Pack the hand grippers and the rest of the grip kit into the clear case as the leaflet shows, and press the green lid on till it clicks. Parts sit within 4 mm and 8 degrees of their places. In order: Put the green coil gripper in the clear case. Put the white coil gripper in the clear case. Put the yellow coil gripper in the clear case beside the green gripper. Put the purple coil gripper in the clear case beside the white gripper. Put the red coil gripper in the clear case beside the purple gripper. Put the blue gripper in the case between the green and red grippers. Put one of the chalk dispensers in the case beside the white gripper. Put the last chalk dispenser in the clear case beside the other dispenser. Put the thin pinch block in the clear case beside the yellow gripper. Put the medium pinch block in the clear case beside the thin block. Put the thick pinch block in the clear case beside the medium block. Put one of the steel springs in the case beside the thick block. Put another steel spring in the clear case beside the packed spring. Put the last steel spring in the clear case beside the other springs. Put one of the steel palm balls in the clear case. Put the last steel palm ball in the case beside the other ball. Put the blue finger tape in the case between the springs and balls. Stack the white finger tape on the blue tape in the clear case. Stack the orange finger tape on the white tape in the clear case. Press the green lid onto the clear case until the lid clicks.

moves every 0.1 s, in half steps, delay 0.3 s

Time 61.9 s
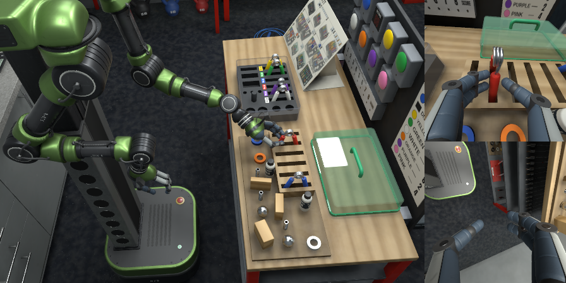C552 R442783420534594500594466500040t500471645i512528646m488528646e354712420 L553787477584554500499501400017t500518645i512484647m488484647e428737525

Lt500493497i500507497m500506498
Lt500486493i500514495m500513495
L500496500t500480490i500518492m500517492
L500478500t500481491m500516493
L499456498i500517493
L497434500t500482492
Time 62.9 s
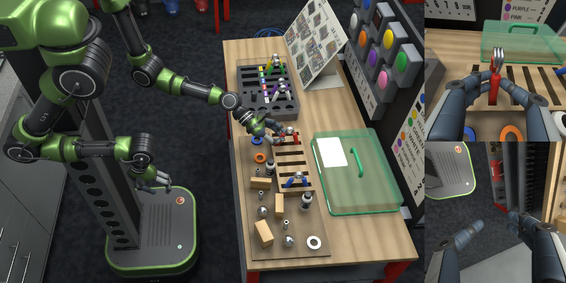C552 R442783420534594500594466500040t500471645i512528646m488528646e354712420 L553780477584554500499501400010t500514644i512487647m488487646e426737525

L498402606
L497430637
L497452651497500500500
L497474661
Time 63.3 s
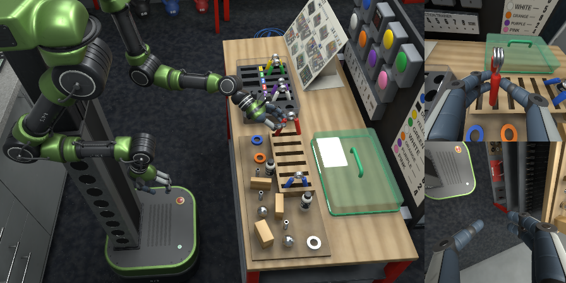C552 R442783420534594500594466500040t500471645i512528646m488528646e354712420 L553761484584555499499501400010t500514644i512487647m488487646e424738527

L498484663
L498494663
L498502663500498500500
L498512663
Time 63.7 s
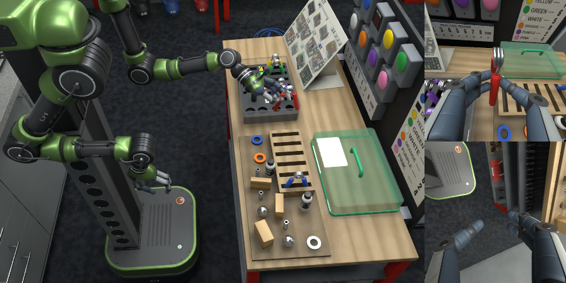C552 R442783420534594500594466500040t500471645i512528646m488528646e354712420 L553754509584555498498499400010t500514644i512487647m488487646e421738530

L497522661
L496542652499498498500
L498562638
L497582604
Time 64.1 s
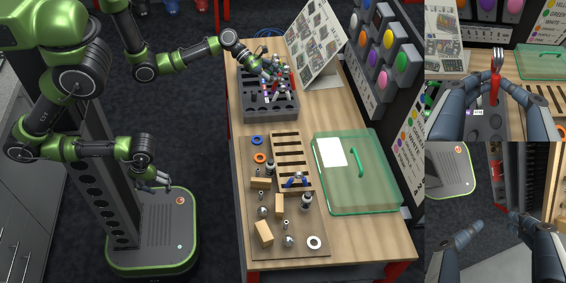C552 R442783420534594500594466500040t500471645i512528646m488528646e354712420 L553754536584555498499499400010t500514644i512487647m488487646e425738533

L498590568500498500500
L496582535
L496562515
L495536504
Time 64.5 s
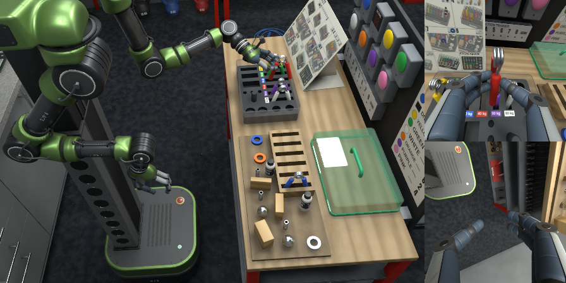C552 R442783420534594500594466500040t500471645i512528646m488528646e354712420 L553765558584554498499498400010t500514644i512487647m488487646e429737538

hold
hold
hold
L499498498
